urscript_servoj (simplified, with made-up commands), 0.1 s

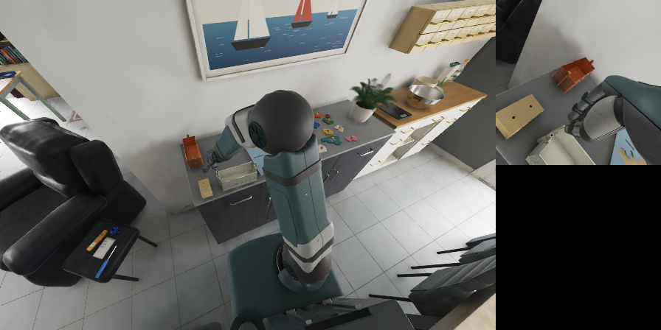R joints -23 22 122 -1 0, 527 215 173, 0 0 -100, 92 39 0, 4, tips 16 36 125, 21 53 124, 4 56 126. Torso joints 804. Base. Head -12 52. Camera 14 157 810, 61 -13 -78, -21 -98 0
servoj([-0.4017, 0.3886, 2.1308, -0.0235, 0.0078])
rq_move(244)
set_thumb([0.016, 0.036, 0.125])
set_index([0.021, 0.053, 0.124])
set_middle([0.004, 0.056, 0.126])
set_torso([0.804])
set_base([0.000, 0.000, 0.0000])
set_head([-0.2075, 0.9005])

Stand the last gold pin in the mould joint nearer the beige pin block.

servoj([-0.3924, 0.3908, 2.1311, -0.0259, 0.0064])
rq_move(255)
set_thumb([0.015, 0.040, 0.123])
set_index([0.021, 0.051, 0.124])
set_middle([0.004, 0.052, 0.124])
